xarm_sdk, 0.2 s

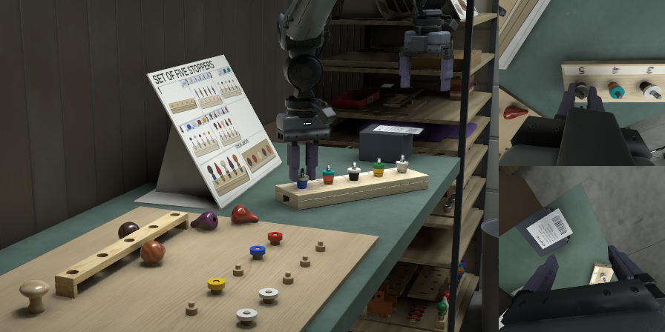R 360 -330 202, 0 0 -100, -96 27 0, 94. L 505 80 61, 0 0 -100, -74 -68 0, 26. Base. Camera -46 1482 439, 42 -88 -23, -90 -43 -1
right.set_servo_cartesian([359.5, -330.1, 201.5, 179.9, 0.0, -105.4])
right.set_gripper_position(850)
left.set_servo_cartesian([505.3, 80.3, 61.3, 179.9, 0.2, -47.5])
left.set_gripper_position(233)
base.move(0.0, 0.0, 0.0)

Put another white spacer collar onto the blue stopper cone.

right.set_servo_cartesian([359.4, -330.1, 201.5, 179.9, 0.0, -105.4])
left.set_servo_cartesian([505.6, 80.4, 61.0, 179.9, 0.1, -47.5])
left.set_gripper_position(341)
